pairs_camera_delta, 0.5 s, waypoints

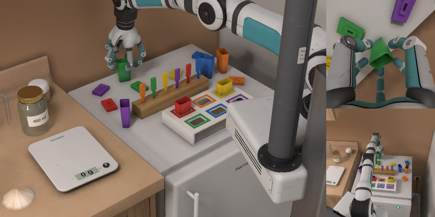R -134 -155 1846, -8 75 65, -37 -63 68, 60, tips 0 -38 146, 36 -12 146, 23 31 146, -23 31 146, -37 -12 147. Base. Camera 1001, -1 -82 -57

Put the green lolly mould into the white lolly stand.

position x=+0 y=+0 z=+0 grip=-12 thumb thumb_x=+0 thumb_y=+8 thumb_z=+0 index index_x=-6 index_y=+2 index_z=+0 middle middle_x=-3 middle_y=-4 middle_z=+0 ring ring_x=+4 ring_y=-5 ring_z=+0 little little_x=+7 little_y=+3 little_z=+0 | base forward=+0 left=+0 turn_left=+0.0
